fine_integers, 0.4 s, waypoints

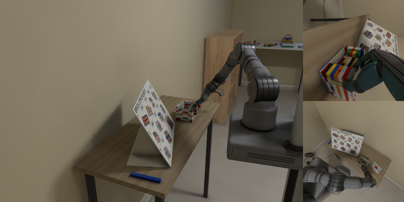R 375 -353 72, 67 -7 -74, 11 99 0, 16, tips 12 19 104, 13 59 105, 6 38 53. Base. Camera 179 1063 654, 30 -88 -37, -95 -31 -3
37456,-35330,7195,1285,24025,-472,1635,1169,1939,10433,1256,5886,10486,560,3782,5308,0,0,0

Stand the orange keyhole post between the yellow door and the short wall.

37388,-35606,7166,1297,24024,-469,131,1328,2821,10263,1363,5003,10308,563,3786,5304,20,101,0
